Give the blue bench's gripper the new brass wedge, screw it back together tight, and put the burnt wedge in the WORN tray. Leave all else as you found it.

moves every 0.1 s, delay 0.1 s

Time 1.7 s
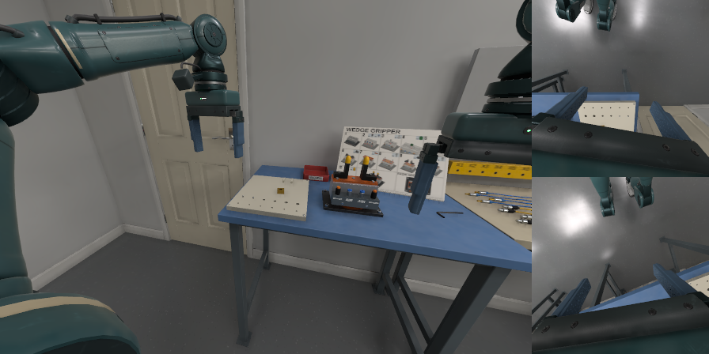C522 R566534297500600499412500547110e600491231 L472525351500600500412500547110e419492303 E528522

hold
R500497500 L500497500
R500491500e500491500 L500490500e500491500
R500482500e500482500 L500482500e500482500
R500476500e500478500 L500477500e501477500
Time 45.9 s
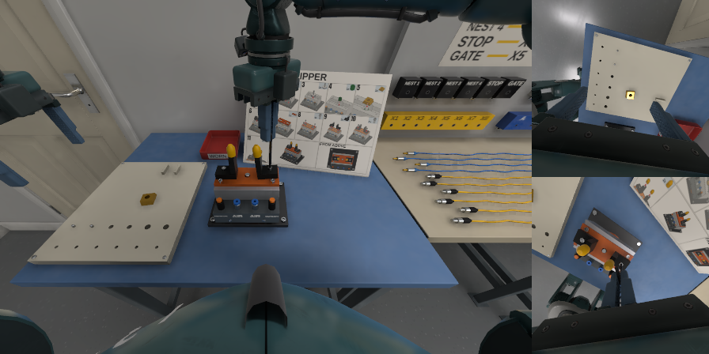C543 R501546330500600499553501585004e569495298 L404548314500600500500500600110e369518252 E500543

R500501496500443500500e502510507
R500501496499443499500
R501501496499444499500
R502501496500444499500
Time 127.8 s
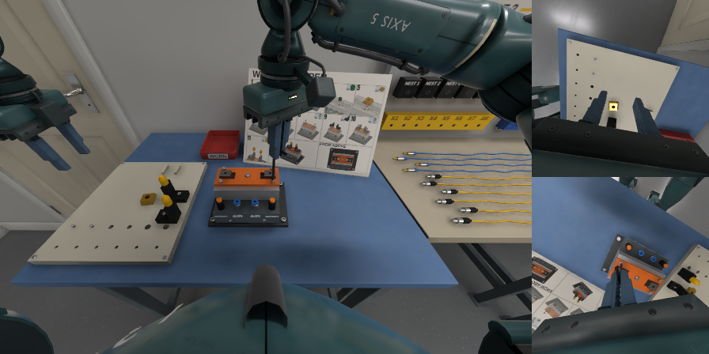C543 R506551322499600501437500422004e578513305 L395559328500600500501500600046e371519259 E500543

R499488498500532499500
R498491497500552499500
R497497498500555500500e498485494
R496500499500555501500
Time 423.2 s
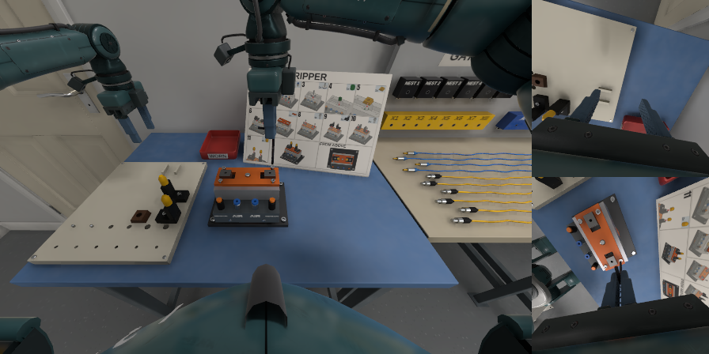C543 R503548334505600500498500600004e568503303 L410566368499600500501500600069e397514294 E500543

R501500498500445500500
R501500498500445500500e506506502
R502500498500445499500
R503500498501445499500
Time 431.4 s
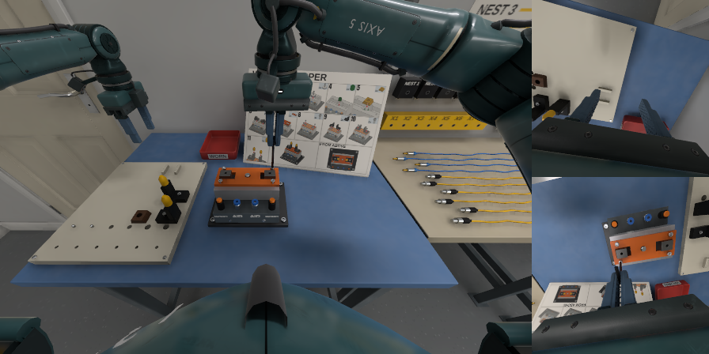C543 R504552333501600506401500514004e573512306 L410566368499600501501500600069e397515294 E500543

R498501501499555500500e493490497
R498501501499555501500
R498501501500555500500
R498501502500555500500
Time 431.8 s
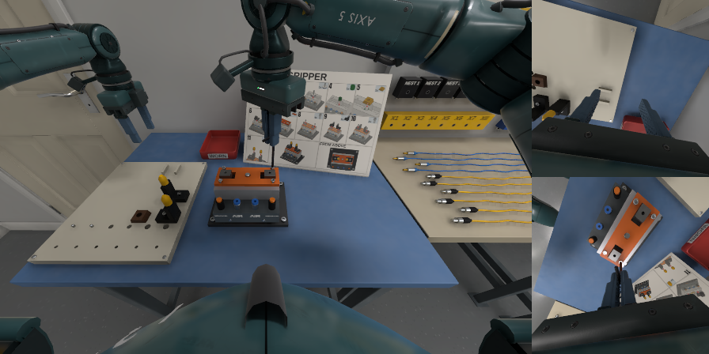C543 R503551333505600503443500582004e570508305 L410566368499600500501500600069e397514294 E500543

R499501502500556500500
R500501503500556501500e496491497
R500501503500555501500
R501501503500555500500
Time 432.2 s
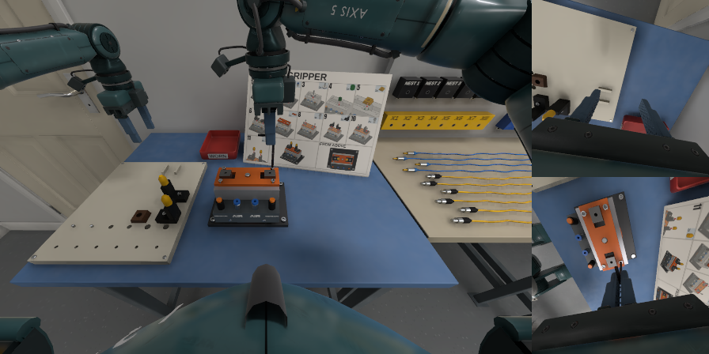C543 R503551334505600499523500597004e568504304 L410566368499600501502499600069e397514294 E500543

R501501503500555500500
R502501502500555500500
R502501502500555500500e502490494
R503500501500555500500
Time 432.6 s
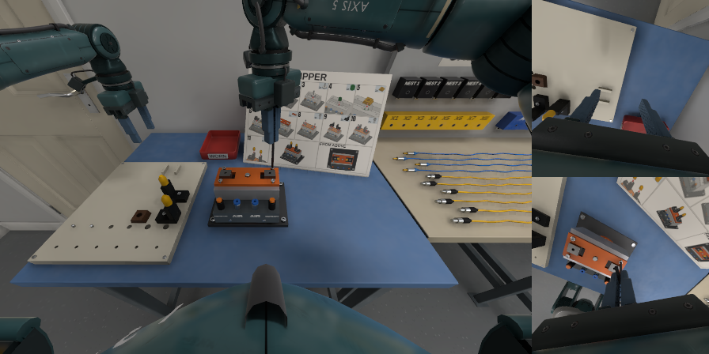C543 R503551335502600495587500549004e568501302 L410566368499600500501500600069e397514294 E500543

R503500501500555500500
R503500500500555500500
R503500500500555500500
R503500499500555500500
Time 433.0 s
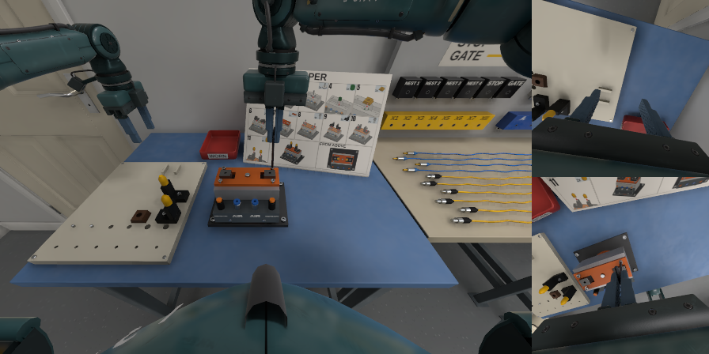C543 R505551335498600495595500468004e570497299 L410566368499600500501500600069e397514294 E500543

R503500499499555500500e502485489
R502500498499555500500
R501500498500555499500
R501500497500555499500
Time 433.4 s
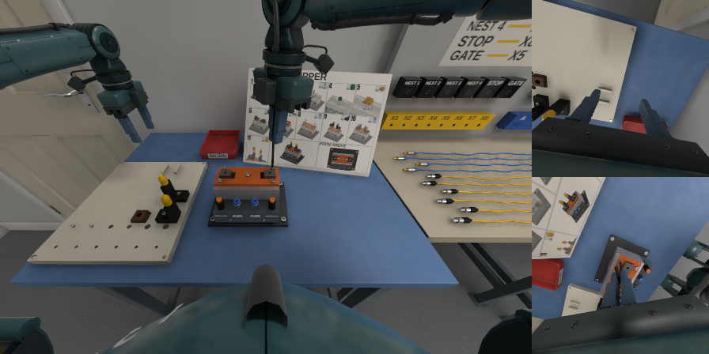C543 R506551335495600498541500409004e571490294 L410566368499600500501500600069e397514294 E500543

R501500497500555500500
R500500497500555500500
R500499498499547500500e487480483
R500494500499509500500
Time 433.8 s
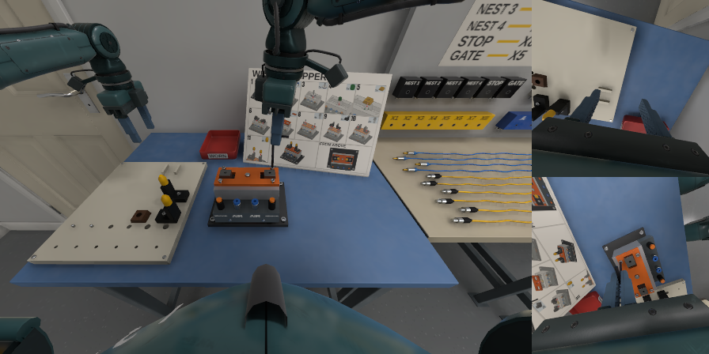C543 R506551334495600502464500407004e568483288 L410566368499600500501500600069e397514294 E500543

R501488501500468499500
R501491503500448499500
R500497503500445500500
R499500503500445500500e503515513
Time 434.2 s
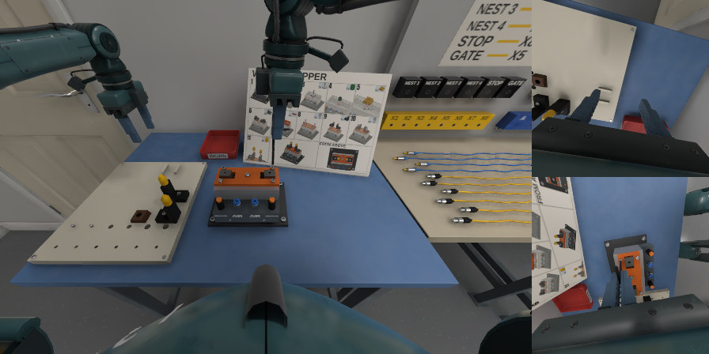C543 R506548334495600498526500403004e570487292 L410566368499600500501500600069e397514294 E500543

R498500503500445500500
R498500502500445500500
R498501501500444500500
R497500501501444500500
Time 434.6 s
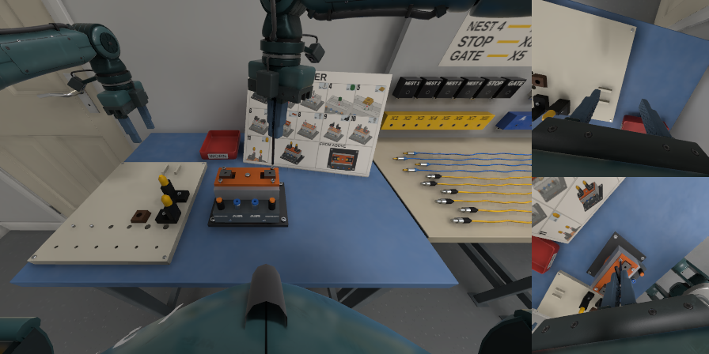C543 R505548335498600495589500454004e569494297 L410566368499600501501500600069e397514294 E500543

R497500500501445500500
R497500500500445500500e495508506
R497500499500445499500
R497500499500445499500
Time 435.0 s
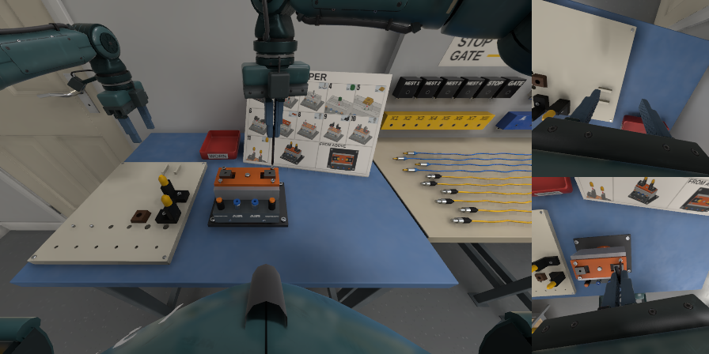C543 R504548335502600495594500535004e567498300 L410566368499600500501500600069e397514294 E500543

R498501498500445500500
R499501498500445500500
R499500497500444500500
R499500497500444500500
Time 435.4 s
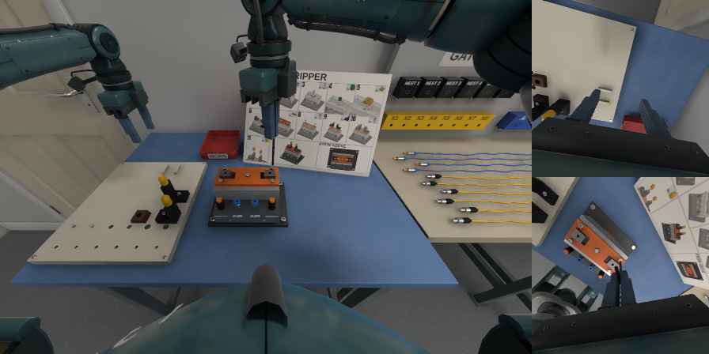C543 R503548334505600498537500593004e567502303 L410566368499600500501500600069e397514294 E500543

R500500497500445500500e503505502
R500500497500445500500
R500499498500445500500
R501500498500445499500
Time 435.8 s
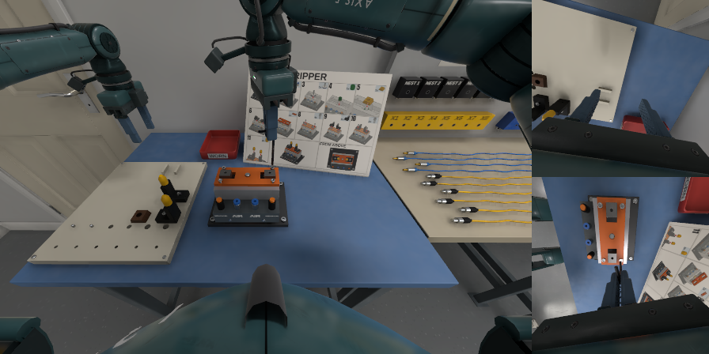C543 R503548333505600503456500590004e569505304 L410566368499600500501500600069e397514294 E500543

R502501498500445499500
R503500498500444500500
R503500499500444500500e509507501
R503500499500445500500
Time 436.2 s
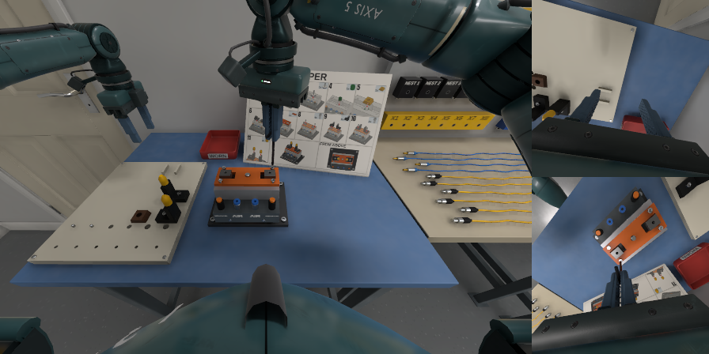C543 R504548332501600505404500527004e572509305 L410566368499600500501500600069e397514294 E500543

R502500500500449499500
R501500500500468499500
R500500500500488500500
hold
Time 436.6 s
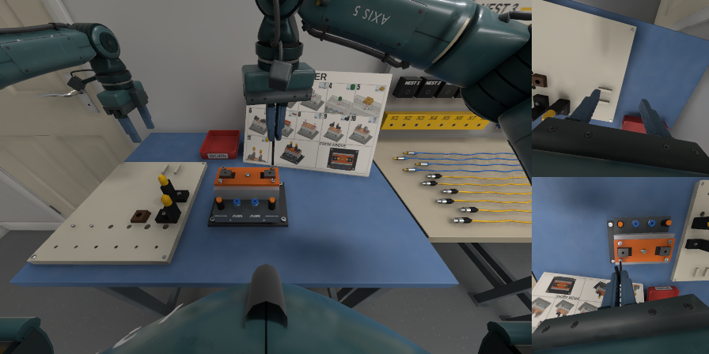C543 R504548332499600505402500478004e574512306 L410566368499600500501500600069e397514294 E500543

hold
R500504500
R500508500
R500509500500502500500
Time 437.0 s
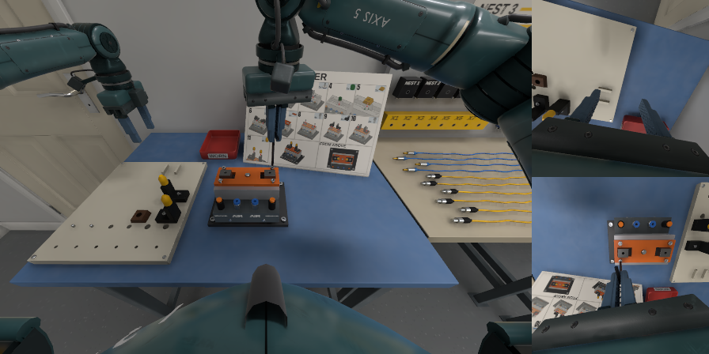C543 R505550332499600505402500478004e574513306 L410566368499600500501500600069e397514294 E500543

R500507500500507500500
R499504499500526500500
R498501499499546500500
R497501500499556500500e492489498
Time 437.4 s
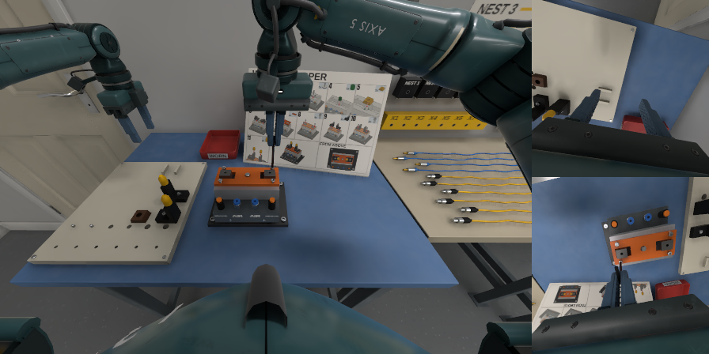C543 R504551333501600506401500516004e573512306 L410566368499600501501500600069e397514294 E500543

R497501501499557500500
R498501501499557501500
R498501502499557501500
R498501502499558500500
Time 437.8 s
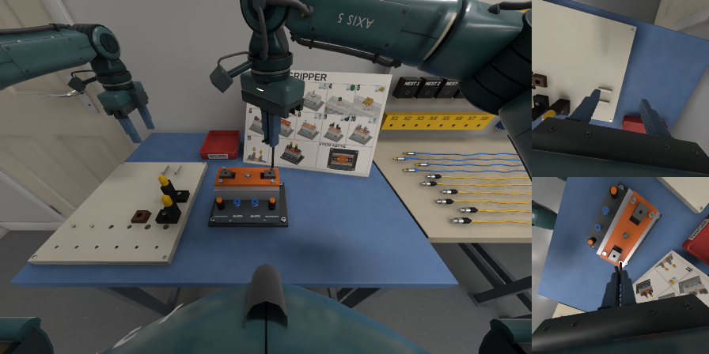C543 R503552333505600503448500585004e570508305 L410566368499600501501500600069e397515294 E500543

R499501502500558500500e494490496
R500501502500557500500
R501501503500557501500
R501501503500557500500
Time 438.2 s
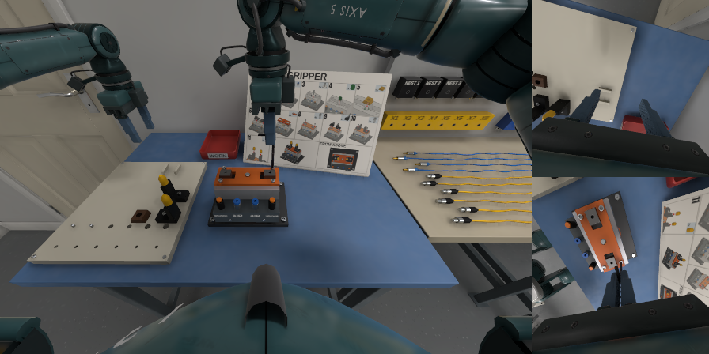C543 R503551334505600498531500595004e568504304 L410566368499600500501500600069e397514294 E500543

R502501503500557500500
R502501502500557500500e501490495
R503501502500557500500
R503501501500558500500
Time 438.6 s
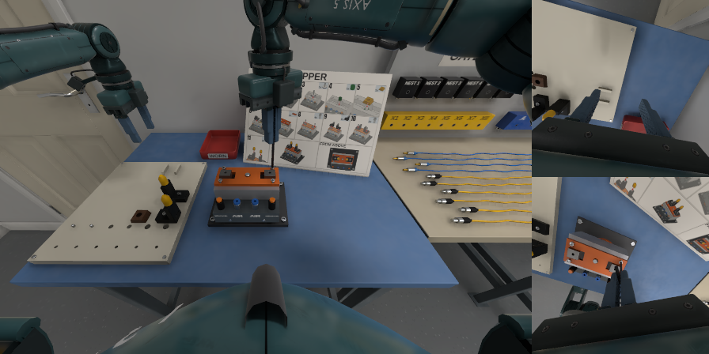C543 R504552335502600495592500539004e568501302 L410566368499600501501499600069e397514294 E500543

R503500501499558500500
R503500500499557500500
R503500499500557500500e504485490
R503500498500557500500
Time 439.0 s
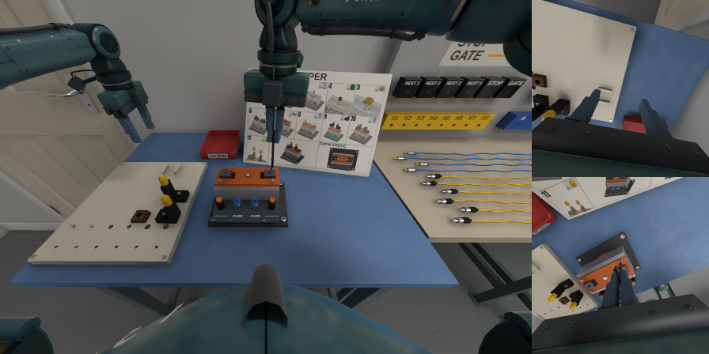C543 R505552335497600495589501455004e570496298 L410566368499600500501500600069e397514294 E500543

R502500498500557500500
R502500498499557500500
R501500498499558500500
R501500497500558500500
